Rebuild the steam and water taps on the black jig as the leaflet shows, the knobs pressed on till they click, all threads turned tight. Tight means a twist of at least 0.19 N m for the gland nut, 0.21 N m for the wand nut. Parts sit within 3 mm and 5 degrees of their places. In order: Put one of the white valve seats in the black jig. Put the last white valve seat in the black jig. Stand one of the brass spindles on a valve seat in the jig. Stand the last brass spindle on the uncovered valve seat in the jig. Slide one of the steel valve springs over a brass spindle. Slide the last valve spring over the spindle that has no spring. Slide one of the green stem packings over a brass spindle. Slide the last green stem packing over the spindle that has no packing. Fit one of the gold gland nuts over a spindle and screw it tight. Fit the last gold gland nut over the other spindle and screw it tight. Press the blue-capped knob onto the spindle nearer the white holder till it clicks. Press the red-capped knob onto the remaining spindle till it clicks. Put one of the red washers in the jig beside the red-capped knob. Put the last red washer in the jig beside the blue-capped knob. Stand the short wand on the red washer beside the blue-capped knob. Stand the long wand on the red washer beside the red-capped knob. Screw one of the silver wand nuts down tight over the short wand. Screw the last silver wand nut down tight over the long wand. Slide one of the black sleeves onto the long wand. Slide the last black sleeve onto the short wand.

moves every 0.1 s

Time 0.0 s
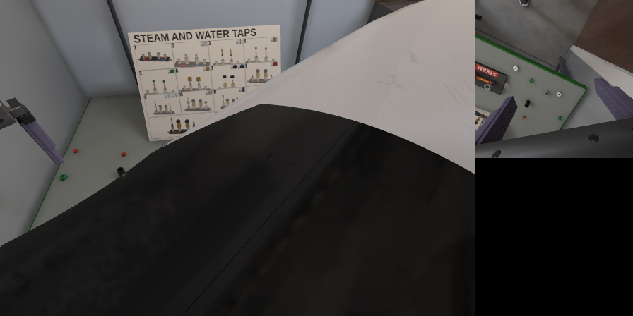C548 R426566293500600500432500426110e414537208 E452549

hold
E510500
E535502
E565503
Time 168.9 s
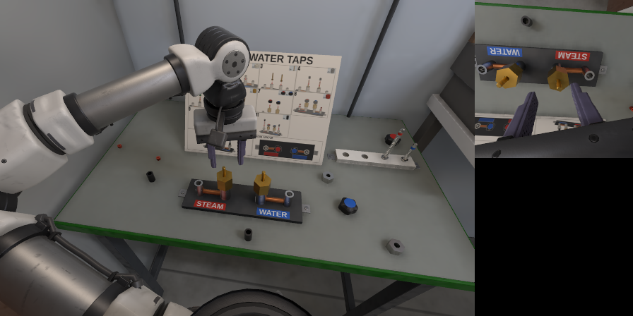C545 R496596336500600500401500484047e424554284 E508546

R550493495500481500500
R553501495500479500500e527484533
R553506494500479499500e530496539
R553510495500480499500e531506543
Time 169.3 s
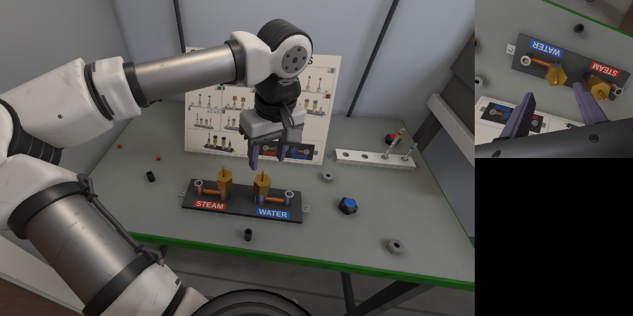C545 R518595334499600500410499456054e435547298 E508546

R553512495500480499500e534505541
R552513494500480500500e538508540
R551515494500481500500e540504535
R551517495500481499500e542507533
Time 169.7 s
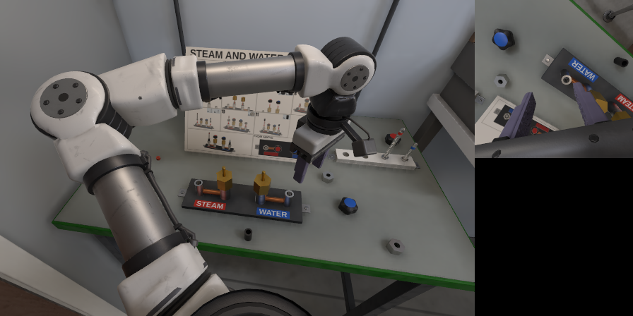C545 R540601331499600500426499433054e452549315 E508546

R550519495500480499500e543510531
R549522495500479499500e544507526
R545524496500481500500e542502520
R539526496501485500500
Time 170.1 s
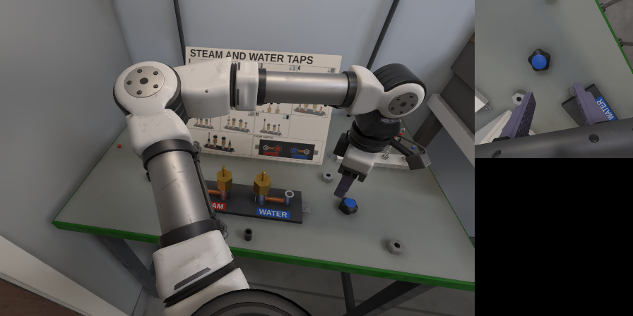C545 R561610329499600499449499414054e471551326 E508546

R526526497501492499500
R512522499500497499500
R503513500
hold
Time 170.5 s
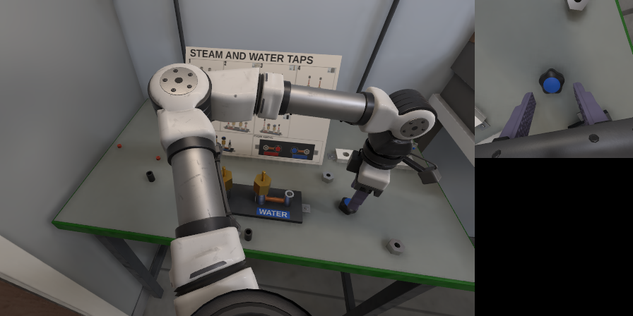C545 R568619328499600500455499410054e478554330 E508546

hold
hold
R500508501
R501516502
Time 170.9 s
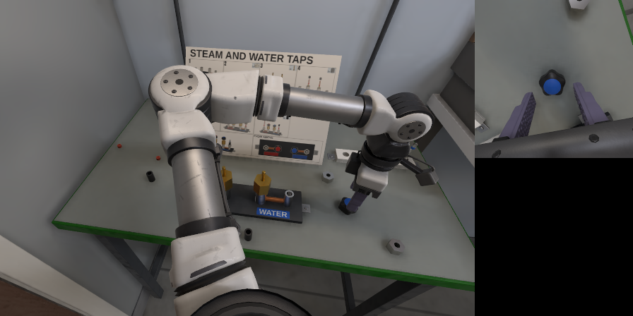C545 R568621329499600499455499411054e478555330 E508546

R501520501
R501520501
R500519500
R500516500
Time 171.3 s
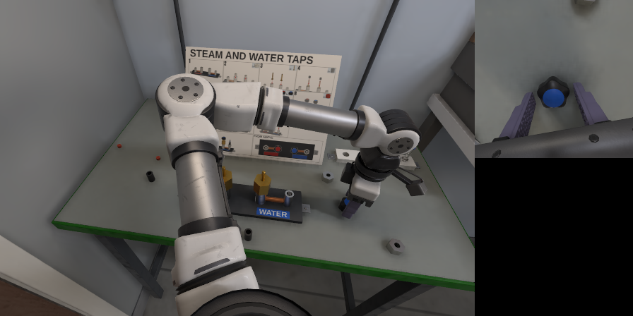C545 R568630329499600499455499411054e478559331 E508546

R500509500
hold
hold
R500500500500500500476
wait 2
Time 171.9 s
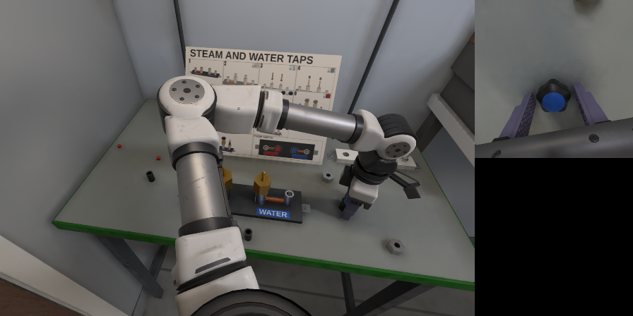C545 R568631329500600500455499411054e479560332 E508546

hold
hold
hold
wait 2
R499489500
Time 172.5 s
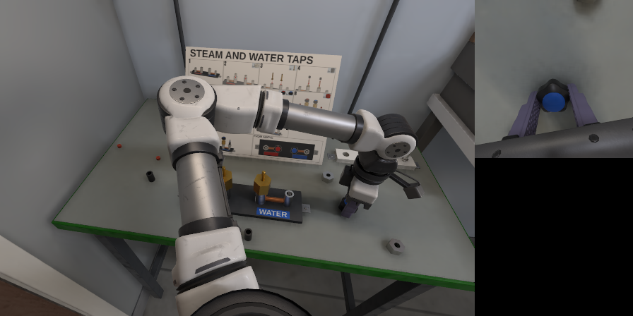C545 R568631329500600500455499411039e479560332 E508546

R495478500
R485470501
R474467502
R465468503500499500500
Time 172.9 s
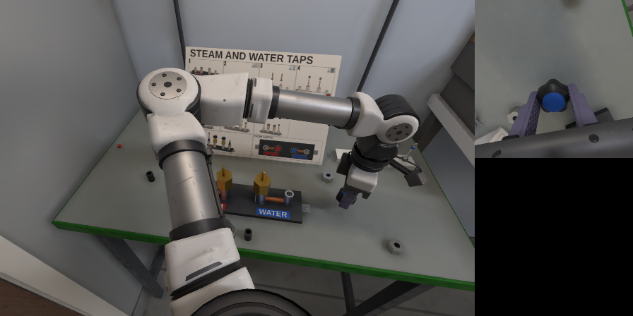C545 R562620329500600500455500411039e472554328 E508546

R460470503
R458473503500499500500
R457474504
R456475504500499501500
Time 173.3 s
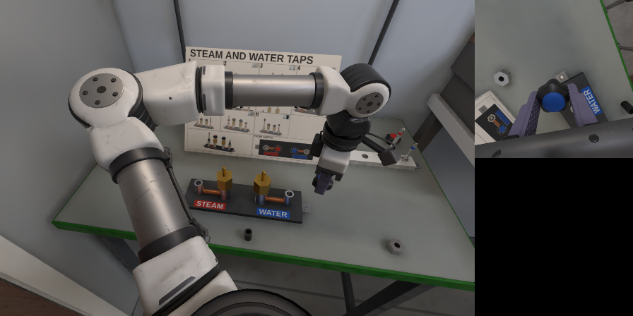C545 R545608331500600500457500410039e455551318 E508546

R456475503
R456476503500499501500
R456477503
R457482504499498500500
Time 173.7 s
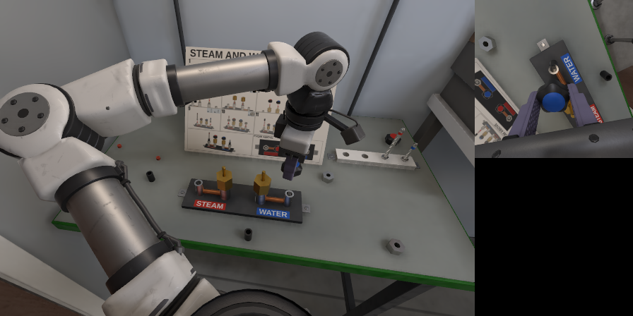C545 R526597332500600500458500409039e440550305 E508546

R460489503
R473502502
R487512501
R497511501
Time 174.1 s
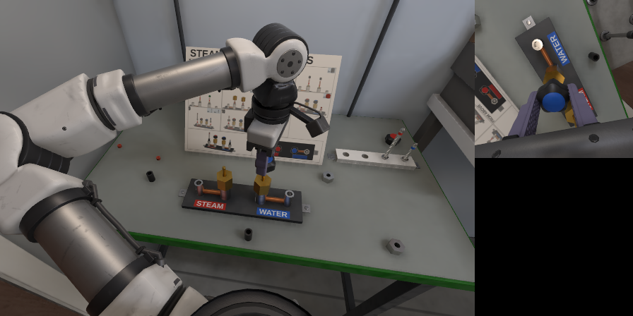C545 R514597333500600499459499409039e432553297 E508546

hold
hold
R500500500
hold
R500503500
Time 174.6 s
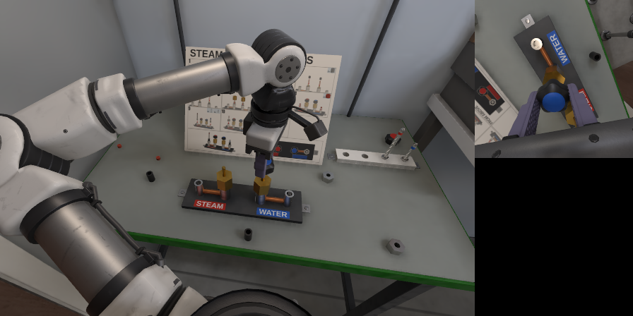C545 R514598333500600499459499409039e432554297 E508546

R500505500
R500505500
R500505500
R500505500
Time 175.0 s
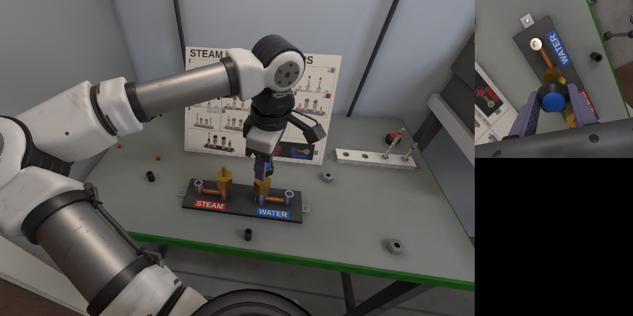C545 R514600333500600499459499409039e432555298 E508546

R500506500
R500506500
R500505500
hold
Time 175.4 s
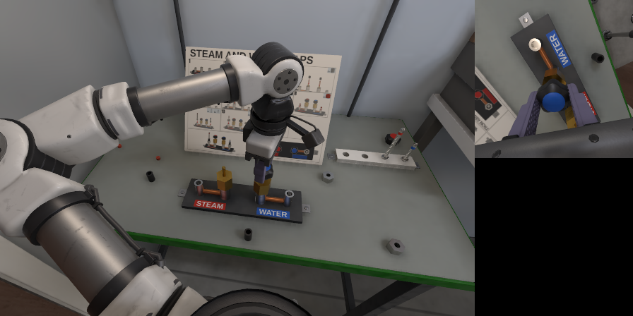C545 R514603333500600499459499409039e431556298 E508546

hold
hold
R500503500
R501507500
R501509500
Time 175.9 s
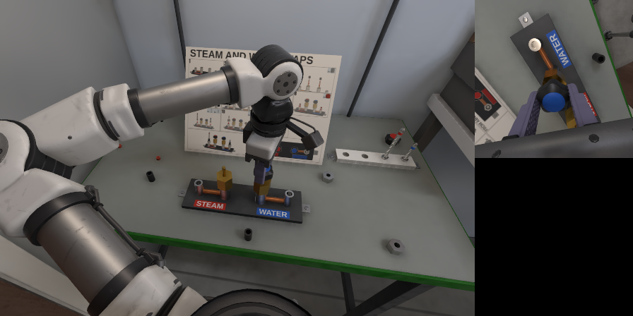C545 R514603334500600500459500409039e431556298 E508546

R500512500
R500515500
R500518500
R500518500
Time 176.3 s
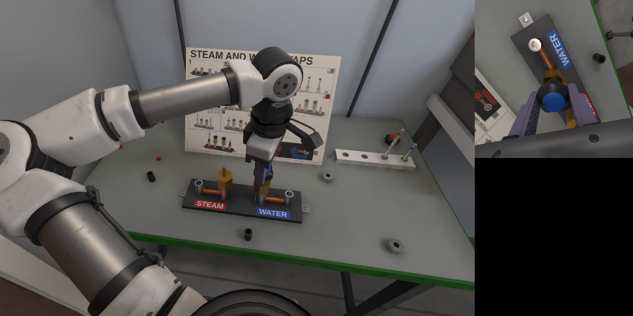C545 R514604334500600500459500409039e431557299 E508546

hold
hold
R500513500
R500508500
R500503500
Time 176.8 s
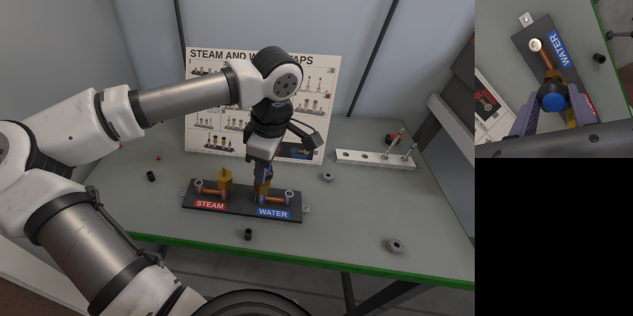C545 R514604334500600500459500409039e431557298 E508546

R500499500
R500498499
hold
hold
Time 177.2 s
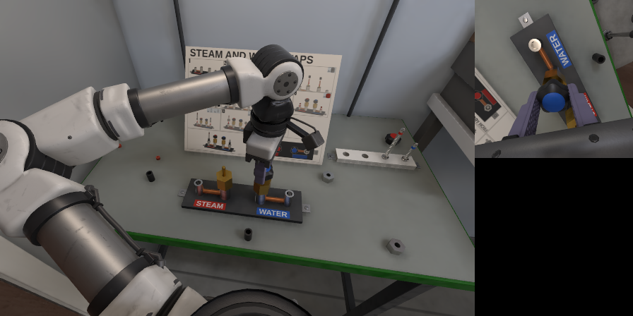C545 R514603333500600500459500409039e431556298 E508546

R500499500
hold
R500500500
R500501500500500500511
hold
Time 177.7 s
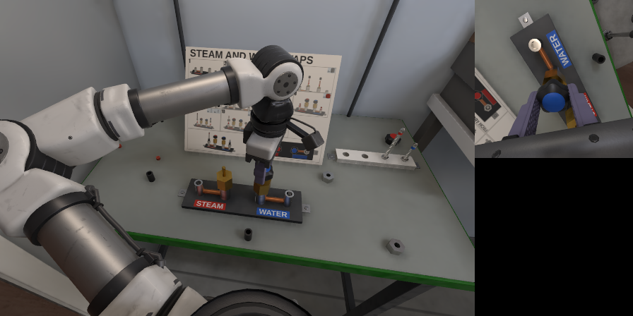C545 R514603333500600499459500409039e431557298 E508546

hold
hold
hold
hold
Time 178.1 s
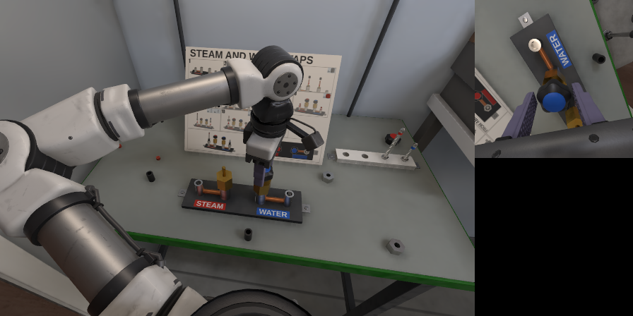C545 R514604333500600499459499409050e431557298 E508546

R500498500
R500488500
R502477501500500500504
R510470507500499499500
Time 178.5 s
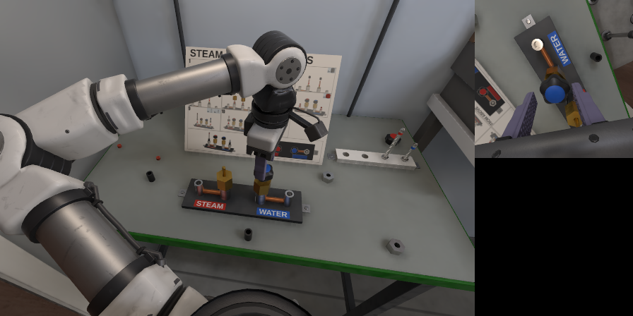C545 R515597334500600500459500409050e432554298 E508546

R520468515500497499500
R531475524499492497500
R539486529498487496500
R543494532499486495500
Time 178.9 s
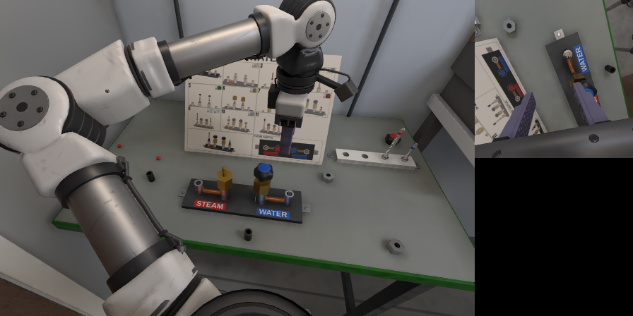C545 R529588344505600498472499404054e443547307 E508546

R544496533499487496500
R544497533500487496500
R544498533500487495500e537505528
R544498533500488495500e538513529
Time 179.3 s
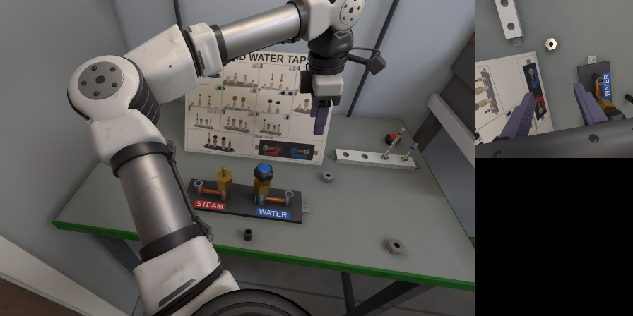C545 R547586358511599498490499400054e459547319 E508546

R545500533500488495500e540510525
R546502532501487496500e541505519
R546503531501487496500
R547506529501488495500
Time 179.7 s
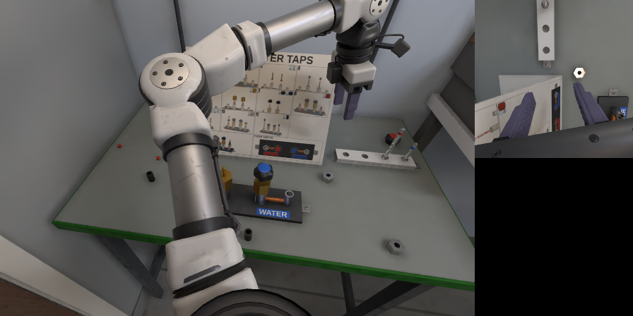C545 R567587371517599501509499400054e477549328 E508546

R547509527502488495500
R548513524502488496500
R549516521502488496500
R549520518502488496500
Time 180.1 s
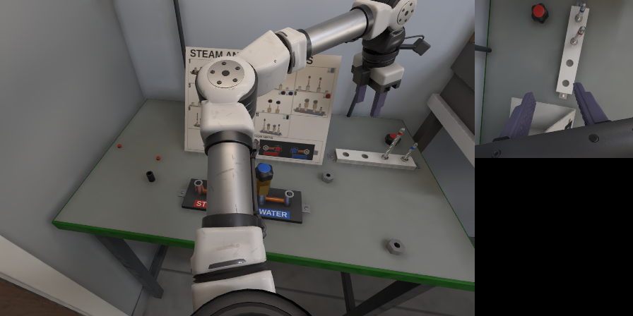C545 R588592381522597506526500403054e495552332 E508546

R548522517502488496500
R547524515502489496500
R547525514502489496500
R547525514502488496500
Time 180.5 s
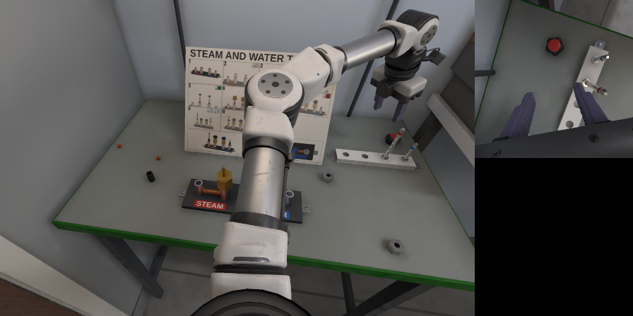C545 R608602387526596512542500409054e513558333 E508546

R547526514503488496500
R543529513503489496500
R536531511502491497500
R523530508
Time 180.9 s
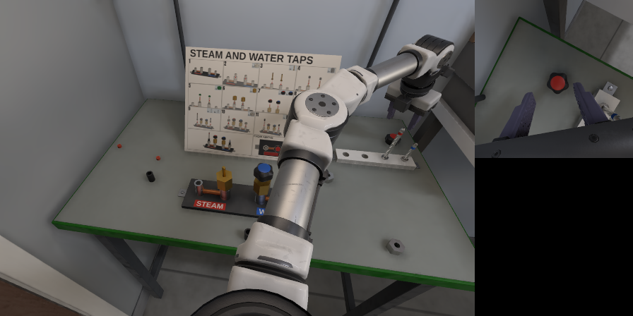C545 R625613392528594518554499416054e532565330 E508546

R512525504
R503515502
hold
hold
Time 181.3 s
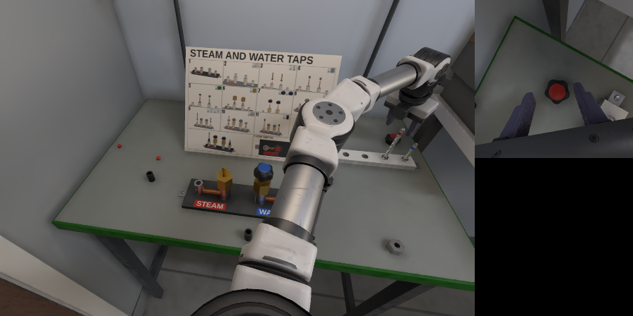C545 R626618392528594518555500416054e535569330 E508546

hold
R501508500
R501516499
R501521499
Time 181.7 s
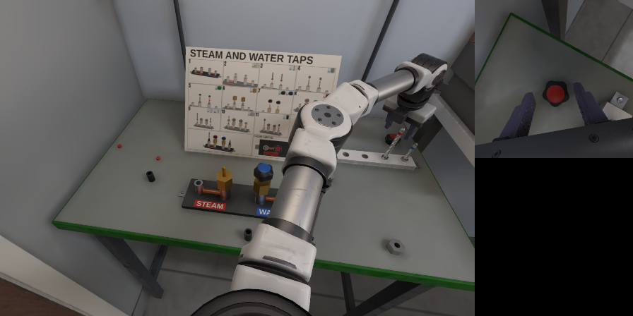C545 R627623392529594518554500416054e535570330 E508546

R500520499
R500519500
R500516500
R500510500
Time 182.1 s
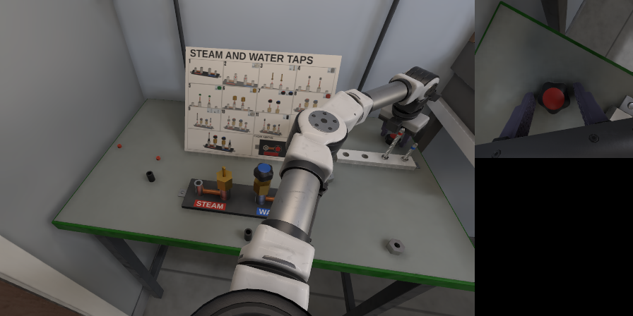C545 R627630392528594518554500416054e535574331 E508546

hold
hold
R500499500500499500476
hold
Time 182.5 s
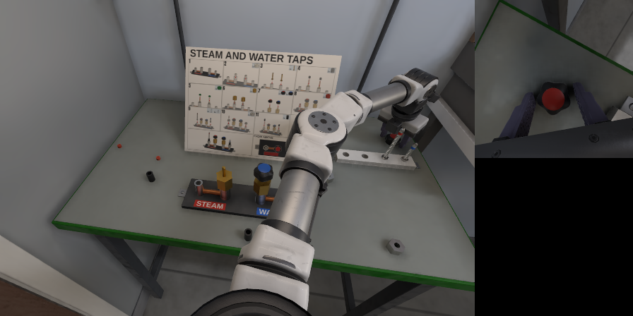C545 R627630392528594519555500417054e534575331 E508546

hold
hold
hold
hold
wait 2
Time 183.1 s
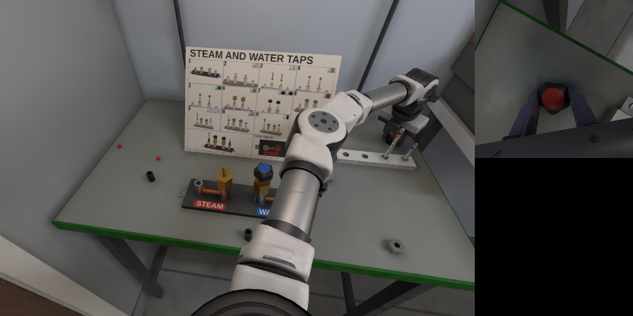C545 R627630392528594519555500417039e535574331 E508546

R500488500
R498475499
R490463496
R480458493500502500500
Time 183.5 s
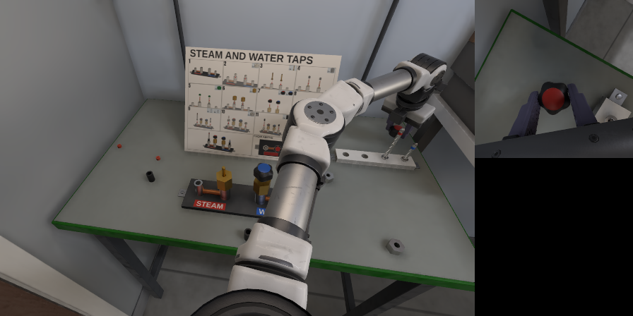C545 R624619391528594519555500416039e532570331 E508546

R469462487500507500500
R460470483500511500500
R454481480500512500500
R451488479499512500500
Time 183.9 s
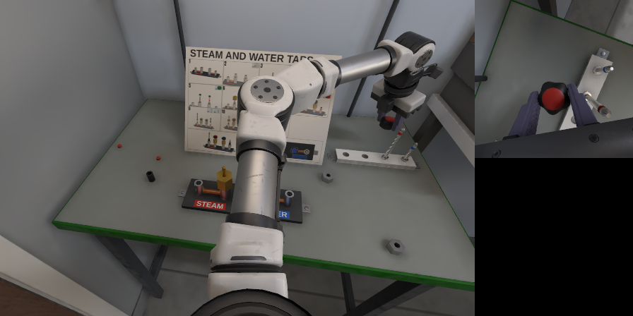C545 R607608383531594515542501409039e510561334 E508546

R450491478499512500500
R449492478499511500500
R449492478499511501500
R449492479499512501500
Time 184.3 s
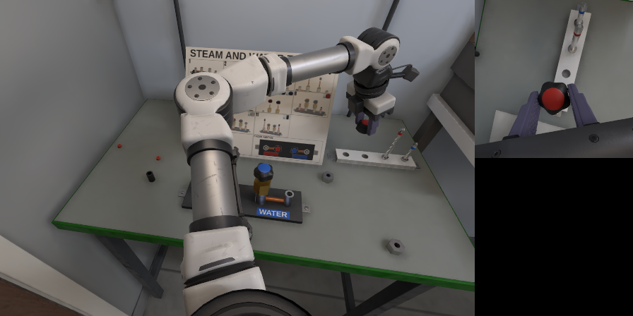C545 R585604374533594510527501404039e486559333 E508546

R449492479499512500500
R449493479499511500500
R449492479499511500500
R450492478499511500500
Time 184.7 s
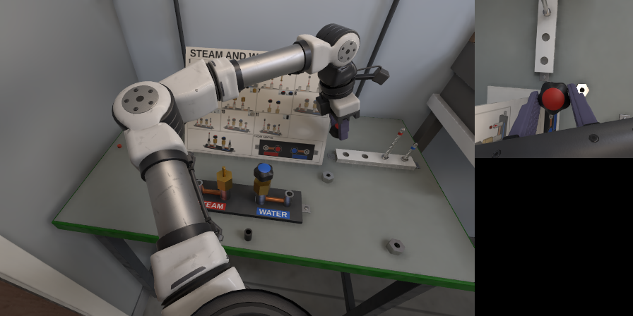C545 R563600366534594504511500401039e464559326 E508546

R449492478499511501500
R449492479500511501500
R449492479500512500500
R449492479499512500500
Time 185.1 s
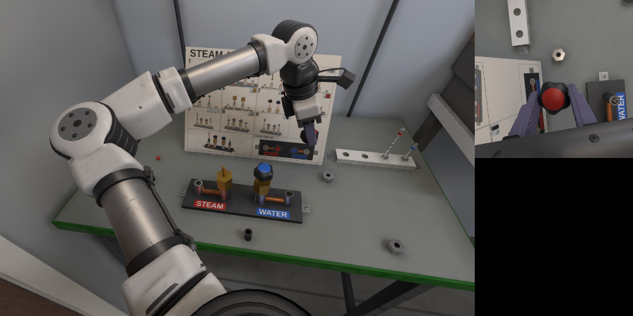C545 R542597357534594499494501400039e446562316 E508546

R449492479499511500500
R449492479499511500500
R449492478499511500500
R449492478499512500500
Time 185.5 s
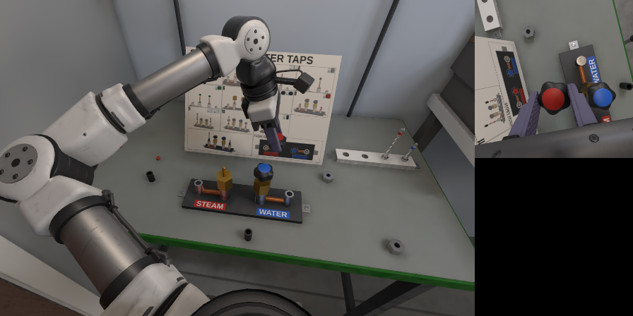C545 R520594347533594493479500402039e432566303 E508546

R448492479500512501500
R449493479500512501500
R450498480499512500500e479505465
R455505482499511500500e481499463
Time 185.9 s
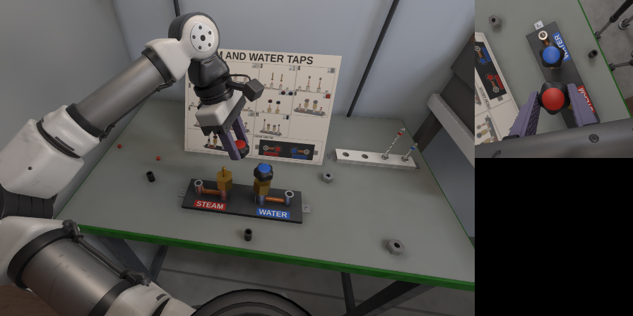C545 R499592339532594487462500407039e422570288 E508546

R469513488e487503473
R485518494500502500500e493510486
R496513498
R499504500
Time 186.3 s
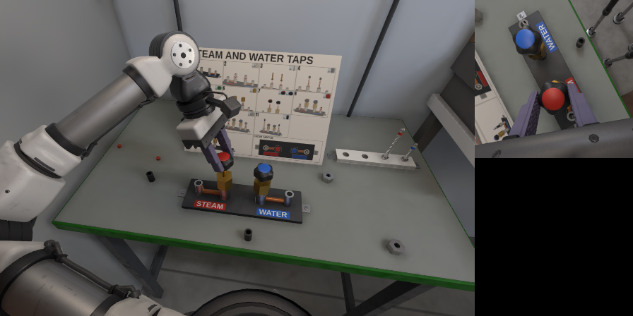C545 R493597336531594486459500409039e418573280 E508546

R500500500
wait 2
R500502500
R500504500
R500506500
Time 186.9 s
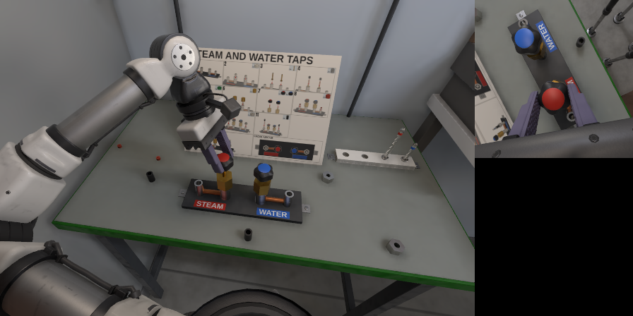C545 R493598336531594486459500409039e418573280 E508546

R500506500
R500505500
R500505500
R500505500
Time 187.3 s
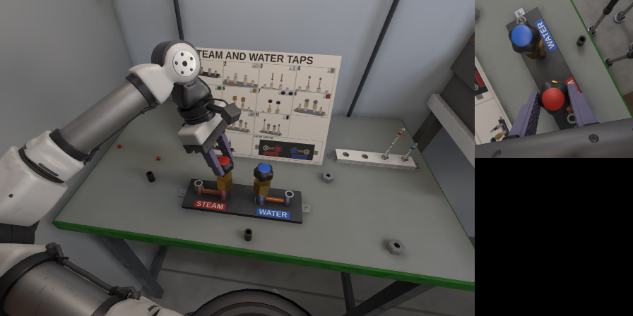C545 R493601336531594486459500409039e418575280 E508546

R500505500
hold
hold
hold
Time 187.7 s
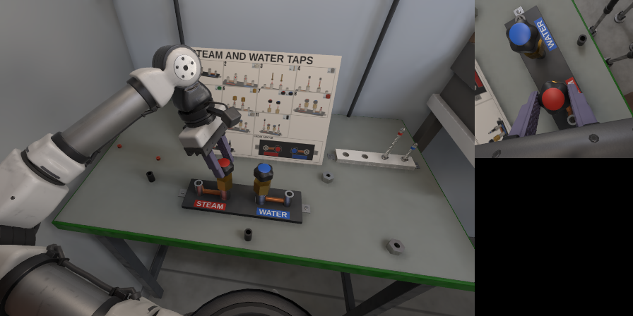C545 R493602336531594486459500409039e418575280 E508546

R500504500
R500507500
R500508500
R500512501
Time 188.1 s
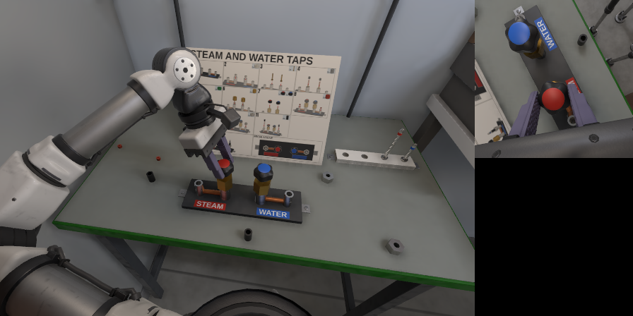C545 R493603337532594486459501409039e417576280 E508546

R500515500
R500517500
hold
hold
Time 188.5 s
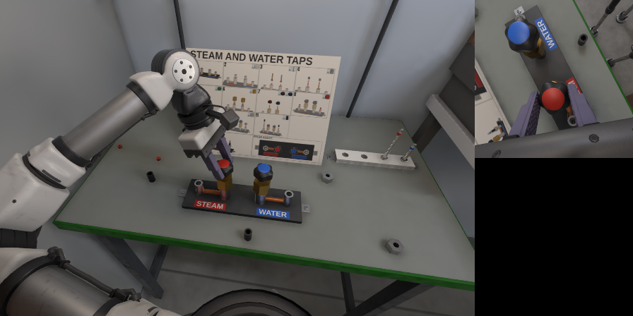C545 R493603337532594487459501409039e417577280 E508546

R500513500
R500508500
R500503500
R500499500
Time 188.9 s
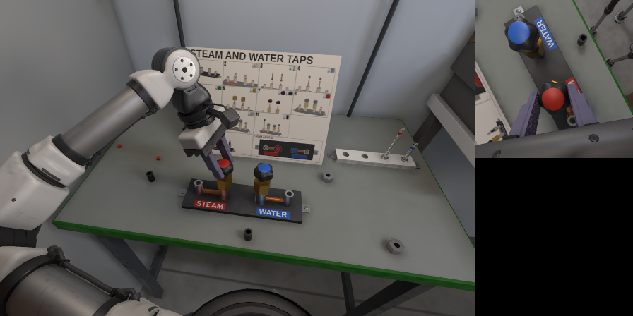C545 R493603336532594486459500409039e417576280 E508546

R500498500
hold
hold
R500500500
R500500500500500500511
